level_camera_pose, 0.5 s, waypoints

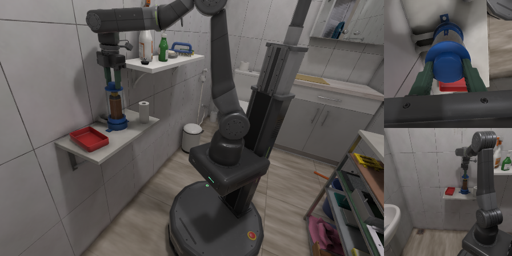R -301 243 746, 0 100 0, 87 1 -50, 43. Base. Camera 443, 5 49 87, 99 -11 0
R425561437500600500587501450043 B500500500

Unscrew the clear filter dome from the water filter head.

R425561436500600500589500545056
